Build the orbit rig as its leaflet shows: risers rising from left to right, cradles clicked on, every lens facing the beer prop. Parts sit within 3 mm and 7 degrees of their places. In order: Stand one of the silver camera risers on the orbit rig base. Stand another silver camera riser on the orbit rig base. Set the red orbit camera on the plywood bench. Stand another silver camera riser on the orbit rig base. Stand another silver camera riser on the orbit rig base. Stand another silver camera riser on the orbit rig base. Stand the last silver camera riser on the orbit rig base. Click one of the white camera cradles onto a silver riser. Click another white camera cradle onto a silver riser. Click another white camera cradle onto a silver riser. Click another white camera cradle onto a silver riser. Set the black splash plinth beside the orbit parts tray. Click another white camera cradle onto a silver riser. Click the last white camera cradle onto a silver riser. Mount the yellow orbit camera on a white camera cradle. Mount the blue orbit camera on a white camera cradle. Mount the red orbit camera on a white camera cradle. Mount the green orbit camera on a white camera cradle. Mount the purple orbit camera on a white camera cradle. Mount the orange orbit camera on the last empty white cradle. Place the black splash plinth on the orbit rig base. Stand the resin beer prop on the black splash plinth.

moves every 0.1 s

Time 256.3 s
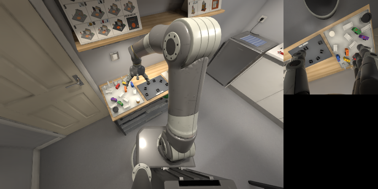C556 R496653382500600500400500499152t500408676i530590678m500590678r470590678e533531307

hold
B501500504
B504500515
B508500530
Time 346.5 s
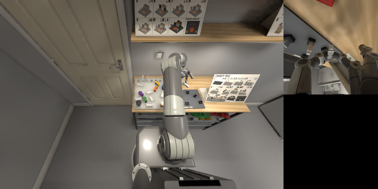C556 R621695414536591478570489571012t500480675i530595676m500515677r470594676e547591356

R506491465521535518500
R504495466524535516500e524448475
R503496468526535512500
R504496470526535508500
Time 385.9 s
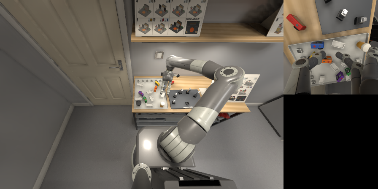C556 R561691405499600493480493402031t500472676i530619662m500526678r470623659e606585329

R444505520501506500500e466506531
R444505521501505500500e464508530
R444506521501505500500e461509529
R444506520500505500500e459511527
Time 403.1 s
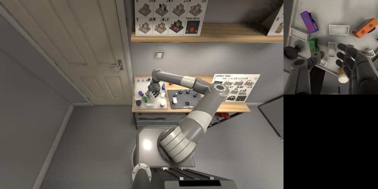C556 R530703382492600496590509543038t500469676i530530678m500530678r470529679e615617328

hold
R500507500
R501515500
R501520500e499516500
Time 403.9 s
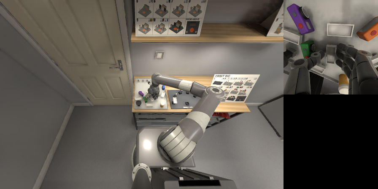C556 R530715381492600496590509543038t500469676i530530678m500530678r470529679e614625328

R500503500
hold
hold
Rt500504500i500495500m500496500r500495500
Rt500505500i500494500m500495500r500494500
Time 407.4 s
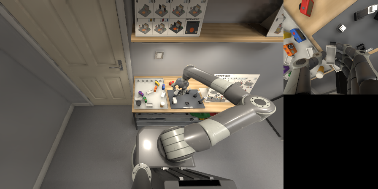C556 R593694387497600503581505442026t500474675i530524678m500524678r470523678e633601296

R505507500
R501502500
R500500500500500499500
hold
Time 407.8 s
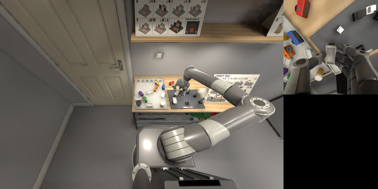C556 R595696387497600503580505441026t500474675i530524678m500524678r470523678e634602296

R499500500
hold
hold
Rt500512496
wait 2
R499501500
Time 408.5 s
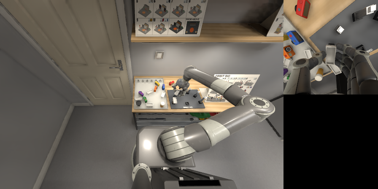C556 R595696387497600503580504441026t500474675i530524678m500524678r470523678e633602296

R499503500
R500503500
R500503500
R500504500
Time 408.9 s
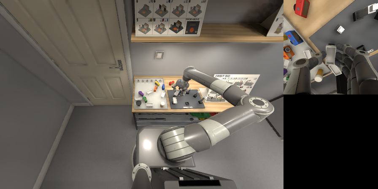C556 R595697387497600503580504441026t500474675i530524678m500524678r470523678e633602296

R500504500
R500503500
R500501500
hold
hold
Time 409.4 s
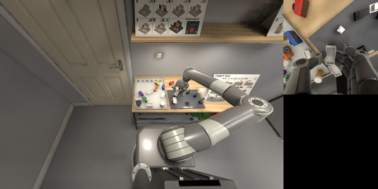C556 R595698387497600503580504441026t500474675i530524678m500524678r470523678e634603296

hold
R500503500e502506497
R500505500
R500505500
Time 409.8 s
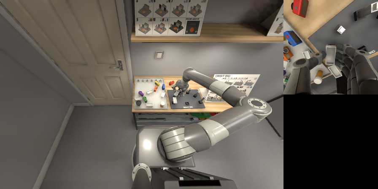C556 R595699387497600503580504441026t500474675i530524678m500524678r470523678e634605296

R500505500
hold
R500504499
hold
hold
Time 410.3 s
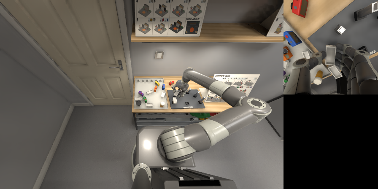C556 R595700387497600504580504441026t500474675i530524678m500524677r470523678e634605297

R500500500
R500496500
R499493500
R499491500
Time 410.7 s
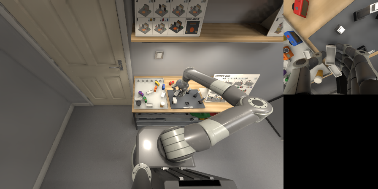C556 R595698387497600503580504441026t500474675i530524678m500524678r470523678e634603296

R500493500
hold
R500502500
R500506500
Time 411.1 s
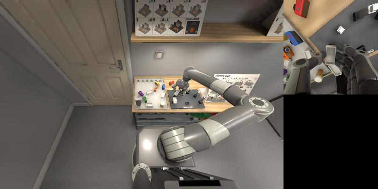C556 R595698387497600503580504441026t500474675i530524678m500524678r470523678e633602296

R500508500
R500508500e502510499
R500506499e502508498
R500504499
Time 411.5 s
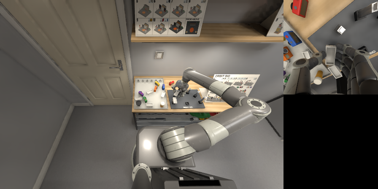C556 R595700387497600504580505441026t500474675i530524678m500524677r470523678e634605297

R499504500500500500500
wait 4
Rt500507498i500495498m500497499r500496499
Rt500499500i500499500m500499500r500499500
Rt500498500i500502500m500502500r500502500
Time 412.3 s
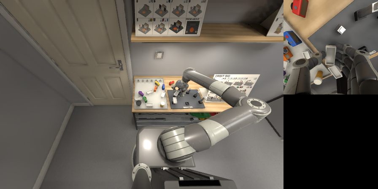C556 R595700387497600504580505441028t500473675i530524678m500524677r470524678e634605297

Rt500497500i500503500m500503500r500503500
R499503500t500497500i500504500m500504500r500504500
Rt500493500i500509500m500507500r500508500
Ri500507500m500507500
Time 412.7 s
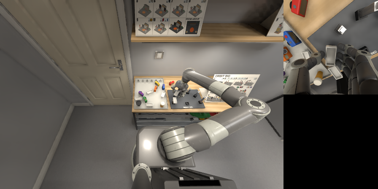C556 R595701387497600504580505441038t500468675i530530678m500529678r470529678e634606297

R501500500
Rr500503500
hold
R499493500
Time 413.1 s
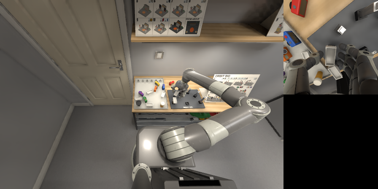C556 R595701387497600503580505441045t500465675i530533678m500533678r470533678e634606296

R497480500
R490472502500501500500
R480470504500503500500e493479508
R469477506499505499500e489481517
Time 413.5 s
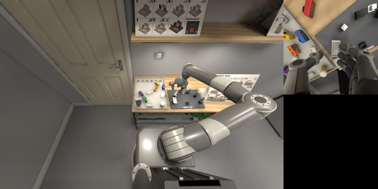C556 R588689388497600504578505438045t500465675i530533678m500533678r470534678e632598298

R459487509499507499500e483481527
R449497512498509499500t500499501e478483535
R443505512498512499500e473489542
R441510513498514499500e469493544
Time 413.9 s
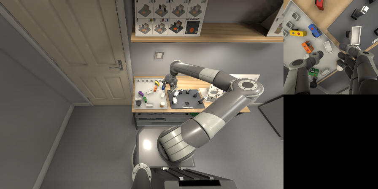C556 R565689393500600501567501426046t500464676i530533678m500533678r470534678e622591313

R441513513498515499500e465496545
R442514513498514499500e462498543
R441514512498513499500e460502541
R446516511499511499500e462507536
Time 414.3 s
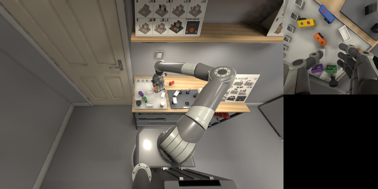C556 R539695398502600497550497413046t500464676i530533678m500533678r470534678e605590332

R453518510499508500500e466510530
R466518507500505500500e476512521
R481517504e487511512
R493512501
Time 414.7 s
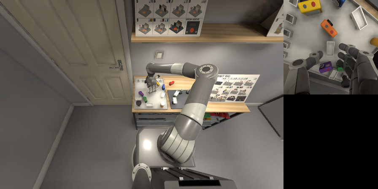C556 R526703401502600497544496410046t500464676i530533678m500533678r470534678e593595343

R498505500500500501500
hold
hold
hold
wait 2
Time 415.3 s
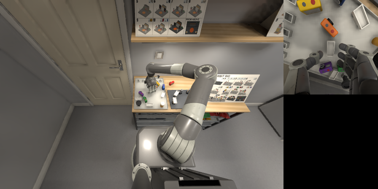C556 R526704401502600497544496410046t500464676i530533678m500533678r470534678e593596343

R501508500
R501516500
R501519500
R500519500
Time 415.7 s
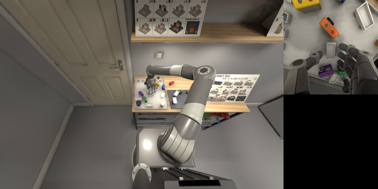C556 R526710401502600496544496410046t500464676i530533678m500533678r470534678e593599344

R500516500e501514502
R500511500e501510501
R500506500
R500503499
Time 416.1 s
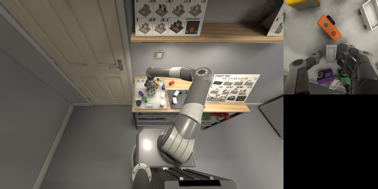C556 R526715401502600496544496410046t500464676i530533678m500533678r470534678e592603345

hold
R500500500
hold
Rt500509500i500491500m500493501r500492500
Rt500512500i500489500m500489501r500488500
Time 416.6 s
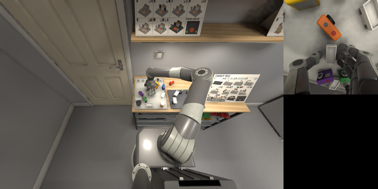C556 R526715401502600497544496410044t500465676i530532678m500532678r470533678e592603345

Rt500505499i500498500m500498500r500497500
Rt500508498i500497499m500497499r500497499
Rt500514495i500493498m500493498r500493498
Rt500520493i500488497m500488497r500489497
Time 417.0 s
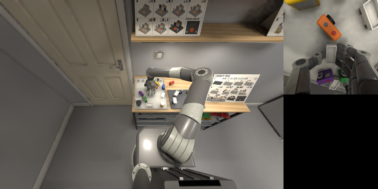C556 R526715401502600497544496410028t500475675i530526678m500526678r470526677e592603345

Rt500521493i500487497m500488497r500487497
Rt500519493r500489497
R500498500t500518493i500489497m500491497r500490497
R500495500t500516494i500490497r500491497
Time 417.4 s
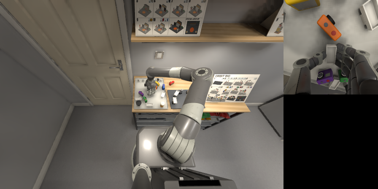C556 R526714401502600497544496410025t500476675i530524678m500524678r470524678e592603345

R500492500t500515495m500492498
R500489500i500491498r500492498
R500488500t500514495
R501490500m500493498
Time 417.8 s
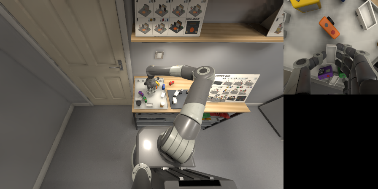C556 R526710401502600497544496410026t500475675i530524678m500525678r470525678e593599344

R501494500t500513495i500492497
R500498500t500513496
Rt500512496r500493498
hold
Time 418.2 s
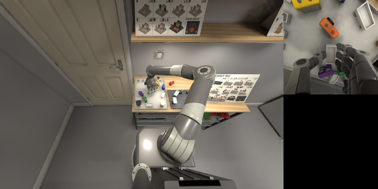C556 R526709401502600497544496410026t500475675i530524678m500525678r470525678e593598344

Ri500493498
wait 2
R504489500
R510478500e510488491
R523473499e517486485
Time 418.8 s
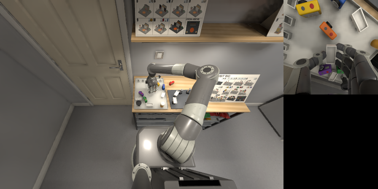C556 R530703401501600497544497410026t500475675i530524678m500525678r470525678e595596342

R536476498500501500500e522485480
R546480499499502500500e526487476
R552484498499502500500e527491475
R556489498499502500500e527495474
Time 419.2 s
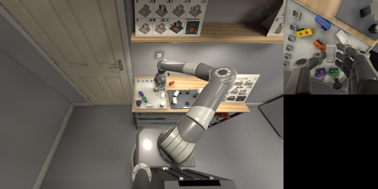C556 R551695400501600497541496409026t500475675i530524678m500525678r470525678e606590332

R557491498499503500500e525497474
R557492499499503499500e522498475
R557492499499503499500e519499477
R558493498499503499500e518500477
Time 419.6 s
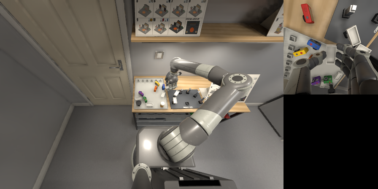C556 R577691400502600495537495407026t500475675i530524678m500525678r470525678e616589321

R558493498499503499500e516501479
R557494498500503500500e515502480
R554496498500503500500e513504483
R548500498e510507488
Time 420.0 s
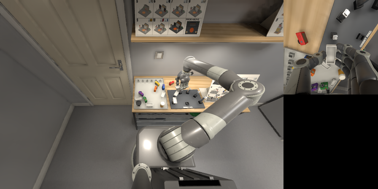C556 R602689399501600495533495406026t500475675i530524678m500525678r470525678e623591311

R539505499e507508492
R525509500500501499500e505509496
R513510500
R505506500500500499500
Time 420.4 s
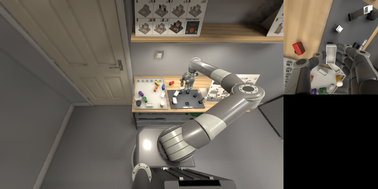C556 R612692399501600495532494406026t500475675i530524678m500525678r470525678e626595309

hold
hold
hold
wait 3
R499501499
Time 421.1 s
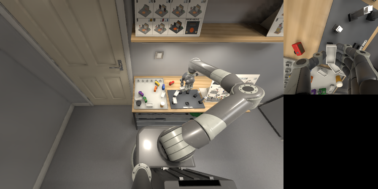C556 R612693399502600495533494406026t500475675i530524678m500525678r470525678e626595309

R498503500501500501500
R499504500
R500503500
R500504500
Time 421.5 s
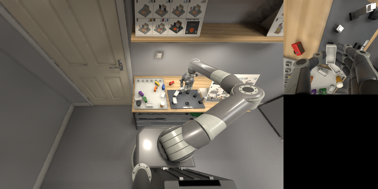C556 R611694399501600495533495406026t500475675i530524678m500525678r470525678e626596309

R500504500
R500503500
hold
hold
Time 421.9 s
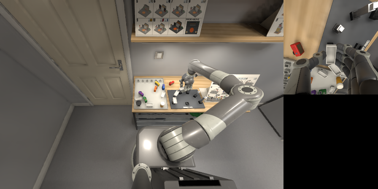C556 R611695399501600495533495406026t500475675i530524678m500525678r470525678e626597309

R500499500
hold
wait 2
R500503500
R500505499
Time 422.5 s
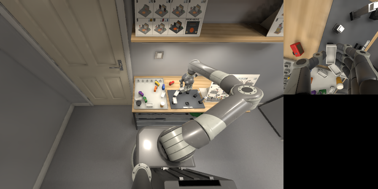C556 R611696399501600495533495406026t500475675i530524678m500525678r470525678e626597309

R500506500
R500505500
hold
R499504500
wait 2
R500500500
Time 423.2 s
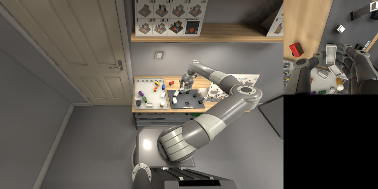C556 R611697399501600496533495406026t500475675i530524678m500524678r470525678e626597309

R499496500
R499493500
R499491500
R500493500
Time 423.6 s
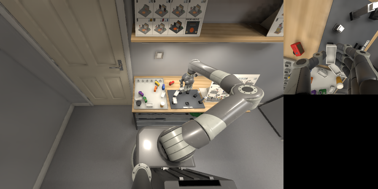C556 R611695399501600496533495406026t500475675i530524678m500524678r470525678e626596309

R501497500
R501502500
R500506499
R499507500e502508500
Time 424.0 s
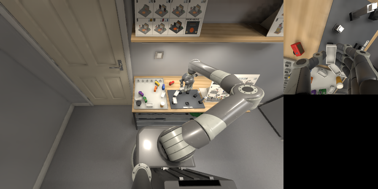C556 R611695399501600495533495406026t500475675i530524678m500524678r470525678e626596309

R500507500
R500506500
R500504499
R500504499
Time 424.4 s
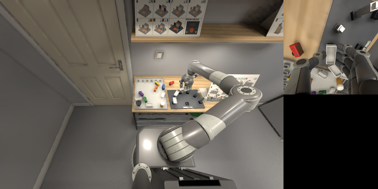C556 R611697399501600496533496406026t500475675i530524678m500524678r470525678e627598309

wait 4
Rt500506498i500496499m500497499r500496499
Rt500499500i500499500m500499500r500499500
Rt500499500i500502500m500502500r500502500
Rt500498500i500503500m500503500r500503500
Rt500497500i500504500m500504500r500505500
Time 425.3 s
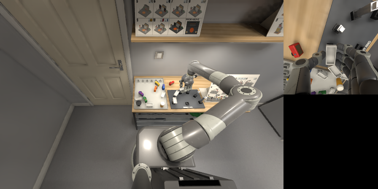C556 R611698398501600496533495406030t500473675i530526678m500526678r470526678e627598309

Rt500493500i500506500m500506500r500506500
hold
hold
R499500501
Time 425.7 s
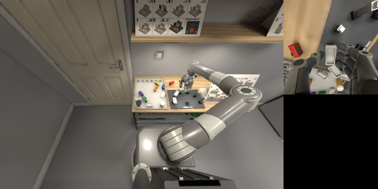C556 R611698398501600495533495406041t500467675i530531678m500532678r470532678e627598309

hold
R498494499
R496484498
R488478495
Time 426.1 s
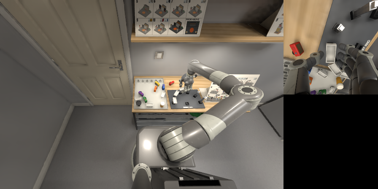C556 R610695398501600496533496406042t500466675i530532678m500532678r470532678e626596309

R477477490500501500500
R465483485499503500500t500501500i500499500e495479496
R455492481498504500500t500505499i500497499m500497499r500497499e493482500
R449500479497505499500t500501500i500499500m500499500r500499500e491483505
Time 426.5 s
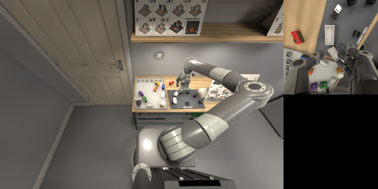C556 R595687392501600495529495404041t500467675i530531678m500532678r470532678e624586307

R448504478497506499500t500506499i500497500m500497500r500496500e489485509
R448507478497506500500t500500501i500499501m500499501r500499501e487487512
R449508478497506500500t500503500i500499500m500499500r500499500e486489514
R448508479497507500500t500498501e484491517
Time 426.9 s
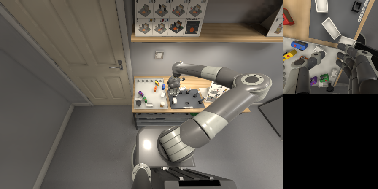C556 R572690382502600491520491402037t500470675i530529678m500530678r470529678e618580312

R447508479497507500500e482492519
R448508478497506500500e481493520
R448508478497506500500e480495521
R449508479498506501500e478497522
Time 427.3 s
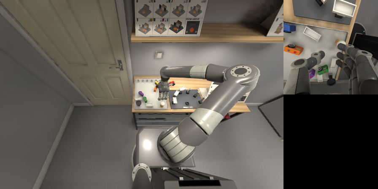C556 R549694372502599487509487401037t500469676i530529678m500529678r470529678e609576321

R450510479498505501500e477499523
R454512480498504500500e478503523
R461514484
R473515489499501501500
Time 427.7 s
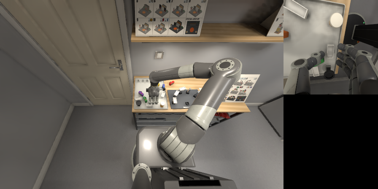C556 R529699363501599485503485401037t500469676i530529678m500529678r470529678e599577331

R485514494
R494510497
hold
hold
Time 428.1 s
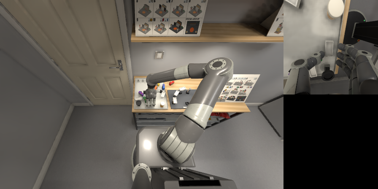C556 R525704362501599484503484401037t500469676i530529678m500529678r470529678e596580335

hold
R500500500
hold
hold
R500500500500501500500
